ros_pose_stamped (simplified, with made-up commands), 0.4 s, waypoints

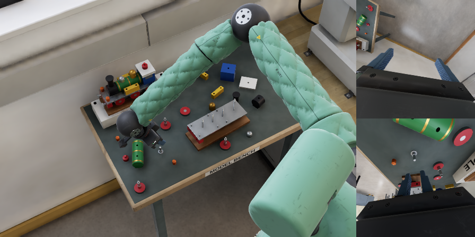R 724 -120 91, -7 -48 -88, 99 -10 -2, 25. L 750 456 548, 0 0 -100, 0 100 0, 110. Base. Camera -73 438 1552, 45 -37 -81, -67 -74 -4
right_pose: {position: {x: 0.7245, y: -0.1203, z: 0.0905}, orientation: {x: 0.716, y: 0.651, z: -0.193, w: 0.159}}
right_gripper: {position: 0.0247}
left_pose: {position: {x: 0.7496, y: 0.4558, z: 0.5476}, orientation: {x: 0.000, y: -1.000, z: 0.000, w: 0.001}}
left_gripper: {position: 0.1100}
base: {forward: 0.0000, left: 0.0000, turn_left: 0.000}

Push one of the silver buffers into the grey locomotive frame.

right_pose: {position: {x: 0.7240, y: -0.1165, z: 0.0645}, orientation: {x: 0.742, y: 0.619, z: -0.197, w: 0.165}}
left_pose: {position: {x: 0.7490, y: 0.4570, z: 0.5474}, orientation: {x: 0.000, y: -1.000, z: 0.001, w: 0.001}}
